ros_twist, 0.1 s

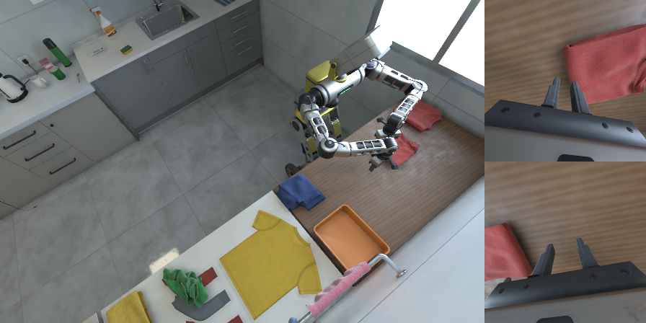R 492 -88 113, 2 -1 -100, 1 -100 1, 43. L 413 59 102, 8 -4 -100, 47 88 0, 22. Base. Camera 710 -912 1345, -49 17 -86, 54 83 -14

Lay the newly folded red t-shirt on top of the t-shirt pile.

right_twist: {linear: {x: -0.039, y: -0.063, z: 0.009}, angular: {x: 0.03, y: 0.03, z: 0.64}}
right_gripper: {position: 0.044}
left_twist: {linear: {x: 0.005, y: 0.002, z: 0.000}, angular: {x: 0.00, y: 0.00, z: 0.00}}
left_gripper: {position: 0.022}
cmd_vel: {linear: {x: 0.000, y: 0.000}, angular: {z: 0.00}}
